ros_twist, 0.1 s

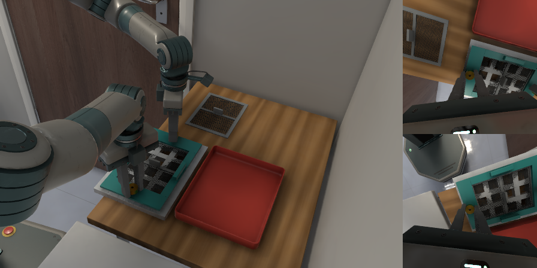R 477 136 800, 0 0 -100, 56 83 0, 25. L 505 358 800, 0 0 -100, 27 -96 0, 25. Base. Camera 761 -407 1515, -17 73 -66, 96 27 6

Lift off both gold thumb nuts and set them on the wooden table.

right_twist: {linear: {x: 0.000, y: 0.000, z: 0.000}, angular: {x: 0.00, y: 0.01, z: 2.16}}
right_gripper: {position: 0.017}
left_twist: {linear: {x: -0.002, y: 0.006, z: 0.001}, angular: {x: 0.01, y: 0.01, z: 2.16}}
left_gripper: {position: 0.017}
cmd_vel: {linear: {x: 0.000, y: 0.000}, angular: {z: 0.00}}
